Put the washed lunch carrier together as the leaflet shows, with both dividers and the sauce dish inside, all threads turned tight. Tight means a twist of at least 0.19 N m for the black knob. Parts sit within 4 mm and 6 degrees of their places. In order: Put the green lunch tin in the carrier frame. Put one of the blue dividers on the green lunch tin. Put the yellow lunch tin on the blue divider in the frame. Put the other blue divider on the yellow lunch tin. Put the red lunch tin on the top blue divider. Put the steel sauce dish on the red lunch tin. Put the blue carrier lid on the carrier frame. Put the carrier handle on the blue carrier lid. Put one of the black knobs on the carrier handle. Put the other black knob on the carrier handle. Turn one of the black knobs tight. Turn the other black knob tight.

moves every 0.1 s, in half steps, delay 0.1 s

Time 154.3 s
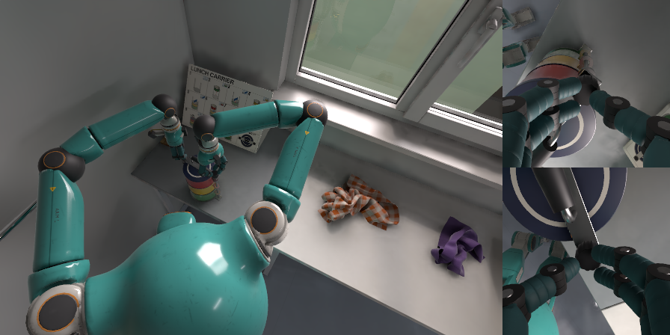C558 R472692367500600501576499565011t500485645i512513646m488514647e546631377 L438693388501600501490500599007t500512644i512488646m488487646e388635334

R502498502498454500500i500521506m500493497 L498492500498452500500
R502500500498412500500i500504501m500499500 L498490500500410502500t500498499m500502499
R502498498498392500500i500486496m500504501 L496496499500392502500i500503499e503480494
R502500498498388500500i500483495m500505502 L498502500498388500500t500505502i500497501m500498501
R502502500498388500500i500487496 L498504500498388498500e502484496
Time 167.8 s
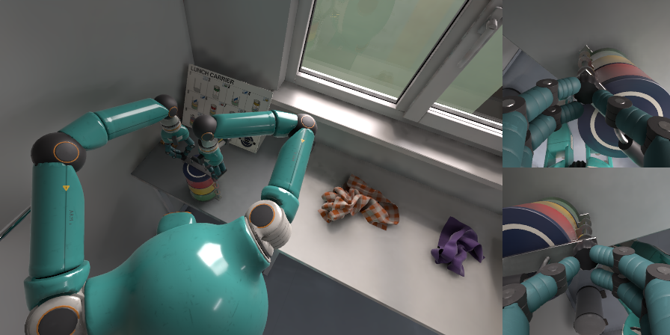C558 R472693368501600500559500420008t500485646i512511645m488511645e544648382 L439693388500600500600500502009t500514645i512487646m488491644e400614329

R501516504500614500500t500500499 L502518500500614500500m500493505e474526511
R502516502500614500500i500505503m500505503 L500518498500614500500m500492505e475524509
R504516502502614500500t500501499i500506504m500506504 L500518498500616500500m500491506e477526509
R504516502502614500500i500508504m500507504 L500518498500616500500i500501500m500489506e479526507
R504516502500616500500m500508505 L500518498500618498500e479528507
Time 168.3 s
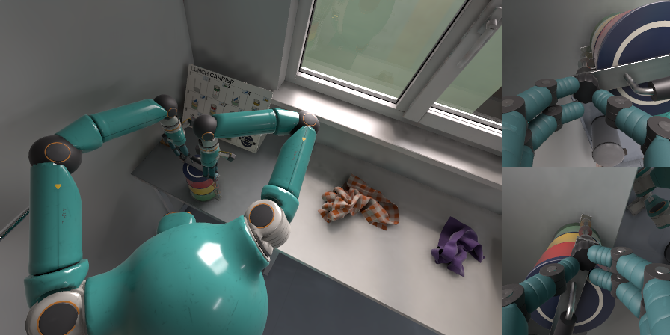C558 R472693368500600500460500409007t500485645i512509645m488510645e545645381 L438693388500600500552501415009t500514645i512485647m488491644e395619330

R506516501500614498500i500510504 L500518498500616498500m500487506e479530509
R506516499498614498500i500511505m500509505 L500518498498616500500m500486507e483530510
R504516499498614498500i500511505m500509505 L500518498498614500500i500503500m500486507e487530510
R504518499500614498500i500512505m500510505 L500518500498614500500i500504499m500485507e487530508
R504518499500614498500i500512504m500510504 L500520500498614500500m500484507e489528509
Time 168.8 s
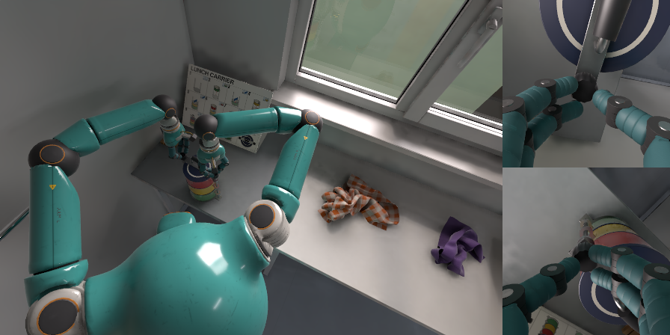C558 R472693368499600501400499490008t500486645i512510646m488512646e547642380 L438693388500600501451501413010t500514646i512485648m488490646e391624332

R502518498498614498500i500512504 L500520498498616500500m500484506e491530509
R502520498496614498500i500513504 L500520498498616502500i500505498m500483506e491530507
R502520498498614498500i500510503m500509504 L500520500498614502500m500483506e493528507
R502518498496612498500i500496498 L498520502498612502500e495528507
R504518499496580498500i500492497 L498520502498582502500m500483506e495522505
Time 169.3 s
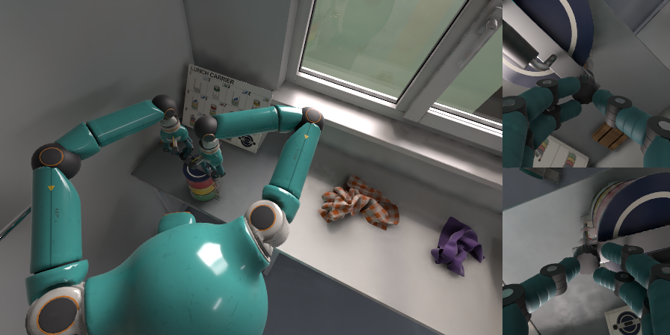C558 R472693367499600501442498581014t500486645i512520649m488514646e547639379 L438693388501600501400501499010t500514646i512487647m488489646e389629333

R506518501496538498500i500493497 L498520500498538502500m500482506
L498520500
Rm500507504
Lm500481506
R504512501 L498514500
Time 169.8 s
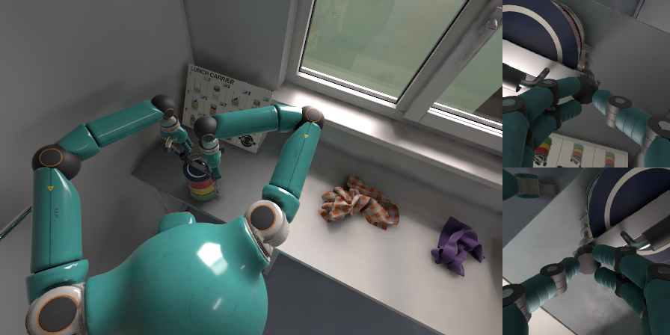C558 R472693367499600502456498590011t500486645i512513646m488515646e547638379 L438693388501600501401501515010t500514646i512487647m488489646e388630333

R504504501496500498500m500506504 L498506498498500504500m500480506
R506502503496468498500 L500502498498468502500m500480505
R505500505498422500500 L502502498496424501500i500501500
R503502504498396500500 L500500500498396502500i500498501m500499499e511482495
R502500502498390500500m500497498 L500498500500390500500m500512496
